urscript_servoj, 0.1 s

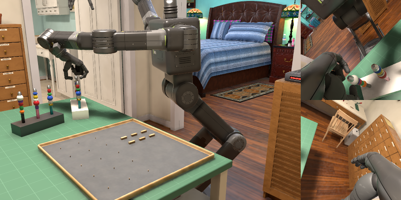R joints 3 128 32 92 120 -77 21, 418 -371 478, 0 0 -100, 100 0 0, 96, tips 15 -12 123, 21 106 124, 4 106 125, -13 107 122, -28 104 102. L joints 93 -2 -88 43 121 -110 -118, 480 -19 141, 0 -1 -100, 98 19 0, 18, tips 17 -24 106, 17 -70 108, 6 -44 73, -10 -41 63, -22 -40 57. Torso joints 259. Base. Camera 479 1350 423, -24 -93 -28, -97 26 -1
servoj([0.0521, 2.2404, 0.5499, 1.6010, 2.0878, -1.3491, 0.3647]) # right
rq_move(0) # right
set_thumb([0.015, -0.012, 0.123]) # right
set_index([0.021, 0.106, 0.124]) # right
set_middle([0.004, 0.106, 0.125]) # right
set_ring([-0.013, 0.107, 0.122]) # right
set_little([-0.028, 0.104, 0.102]) # right
servoj([1.6300, -0.0360, -1.5438, 0.7550, 2.1101, -1.9136, -2.0602]) # left
rq_move(208) # left
set_thumb([0.017, -0.024, 0.106]) # left
set_index([0.017, -0.070, 0.108]) # left
set_middle([0.006, -0.044, 0.073]) # left
set_ring([-0.010, -0.041, 0.063]) # left
set_little([-0.022, -0.040, 0.057]) # left
set_torso([0.259])
set_base([0.000, 0.000, 0.0000])

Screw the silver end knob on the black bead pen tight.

servoj([1.6395, -0.0341, -1.5361, 0.7580, 2.1141, -1.9229, -2.0524]) # left
set_thumb([0.017, -0.024, 0.107]) # left
set_middle([0.007, -0.043, 0.074]) # left
set_ring([-0.010, -0.041, 0.065]) # left
set_little([-0.022, -0.040, 0.058]) # left
